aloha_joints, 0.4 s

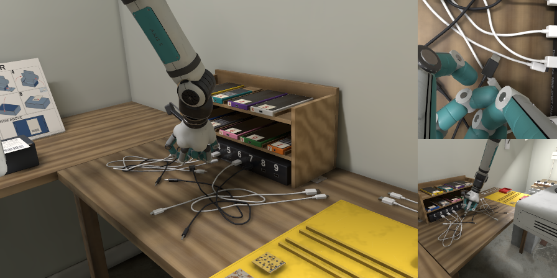R joints 0 47 106 56 32 -8, 599 114 38, 12 44 -89, 75 -62 -21, 23, tips 0 -30 133, -21 7 92, 9 11 130, 14 0 116, 10 -10 116. Torso joints 727. Base. Camera 159 -779 459, 45 82 -34, 86 -50 -7
[-0.003, 0.822, 1.842, 0.986, 0.563, -0.132, 0.14, 0.000, -0.030, 0.133, -0.021, 0.007, 0.092, 0.009, 0.011, 0.130, 0.014, 0.000, 0.116, 0.010, -0.010, 0.116, 0.727, 0.000, 0.000, 0.000]

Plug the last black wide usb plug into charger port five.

[-0.026, 0.840, 1.819, 0.936, 0.546, -0.064, 0.12, 0.000, -0.029, 0.132, -0.020, 0.007, 0.093, 0.005, 0.006, 0.126, 0.013, -0.005, 0.111, 0.013, -0.005, 0.111, 0.727, 0.000, 0.000, 0.000]
